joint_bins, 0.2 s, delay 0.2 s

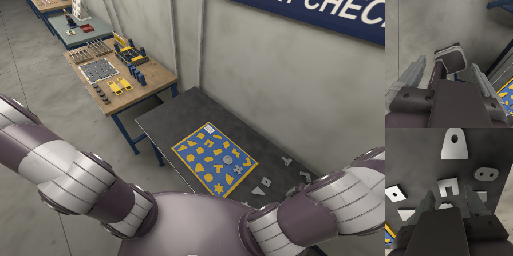R joints 57 39 43 88 0 9 -22, 246 -480 53, 0 -1 -100, -57 -82 0, 65. L joints 68 17 27 119 0 16 -11, 168 460 195, 0 0 -100, 84 -54 0, 94. Torso joints 855. Base. Camera 14 9 872, 59 8 -80, 13 -99 0

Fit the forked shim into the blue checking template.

128 136 130 123 127 124 131 177 128 128 128 128 128 128 128 255 128 128 128 128
